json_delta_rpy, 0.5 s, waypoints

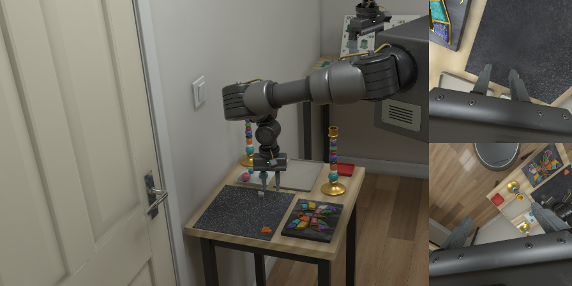R 315 -31 484, 0 0 -100, 0 100 0, 110. L 491 242 53, 0 0 -100, 75 66 0, 33. Camera -698 1339 989, 73 -54 -42, -62 -78 -9

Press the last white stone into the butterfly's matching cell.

{"right": {"position": {"x": 0.0, "y": -0.6, "z": 0.0}, "rotation": {"roll": 0.0, "pitch": 0.0, "yaw": -0.1}}, "left": {"position": {"x": 48.8, "y": 4.8, "z": -8.3}, "rotation": {"roll": 0.2, "pitch": -0.3, "yaw": 2.9}}}
